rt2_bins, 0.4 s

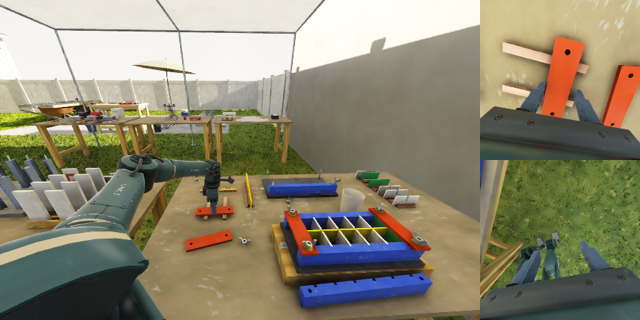R 319 -313 212, 0 0 -100, -13 -99 0, 76. L 504 522 45, 0 0 -100, -74 -68 0, 57. Base. Head 38 24. Camera 102 57 557, 72 56 -41, 61 -79 0

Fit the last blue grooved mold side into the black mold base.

0 157 199 122 127 129 90 161 88 99 168 128 128 128 123 128 128 128 128 128
